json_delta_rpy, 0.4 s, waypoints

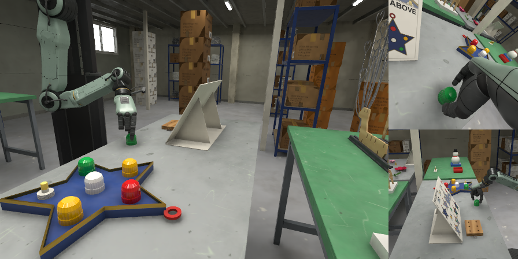R 296 247 48, 0 0 -100, 100 1 0, 34, tips 20 19 148, 20 93 150, 8 52 89, -13 48 79. Base. Camera 1209 192 330, -90 34 -28, 35 94 3

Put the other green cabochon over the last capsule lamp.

{"arm": {"position": {"x": 0.1, "y": -0.1, "z": -13.5}, "rotation": {"roll": 0.2, "pitch": -0.1, "yaw": 0.0}, "grip": 0.23, "thumb": {"thumb_x": -0.2, "thumb_y": 5.4, "thumb_z": 0.0}, "index": {"index_x": 0.0, "index_y": -7.8, "index_z": 0.0}, "middle": {"middle_x": 0.0, "middle_y": 0.5, "middle_z": 0.2}, "ring": {"ring_x": 0.0, "ring_y": -0.5, "ring_z": 0.3}}, "base": {"forward": -0.2, "left": 0.0, "turn_left": 0.0}}
